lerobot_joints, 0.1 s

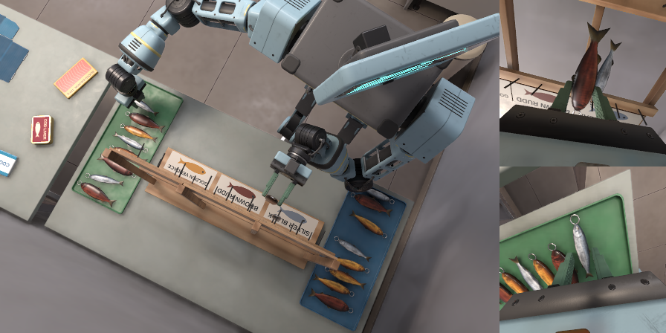R joints 51 72 -37 74 77 -77 -98, 426 -616 45, 0 1 -100, -100 -6 0, 34. L joints 48 -4 -57 129 -55 -87 38, 464 13 350, 100 6 -2, -6 100 0, 40. Torso joints 430. Base. Camera 601 25 1447, -15 -11 -98, -59 81 0
{"right_j1.pos": 50.6, "right_j2.pos": 72.1, "right_j3.pos": -36.9, "right_j4.pos": 74.2, "right_j5.pos": 77.1, "right_j6.pos": -77.1, "right_j7.pos": -98.1, "right_grip.pos": 31, "left_j1.pos": 47.5, "left_j2.pos": -4.0, "left_j3.pos": -57.4, "left_j4.pos": 129.3, "left_j5.pos": -54.7, "left_j6.pos": -86.5, "left_j7.pos": 37.8, "left_grip.pos": 36, "t1.pos": 430.2, "forward.pos": 0.0, "left.pos": 0.0, "turn_left.pos": 0.0}

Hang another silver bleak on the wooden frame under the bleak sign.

{"right_j1.pos": 50.2, "right_j2.pos": 70.8, "right_j3.pos": -37.3, "right_j4.pos": 72.4, "right_j5.pos": 76.4, "right_j6.pos": -75.8, "right_j7.pos": -98.9, "right_grip.pos": 31, "left_j1.pos": 49.1, "left_j2.pos": -6.6, "left_j3.pos": -58.5, "left_j4.pos": 125.0, "left_j5.pos": -55.6, "left_j6.pos": -86.6, "left_j7.pos": 39.4, "left_grip.pos": 35, "t1.pos": 430.4, "forward.pos": 0.1, "left.pos": -0.1, "turn_left.pos": 0.0}
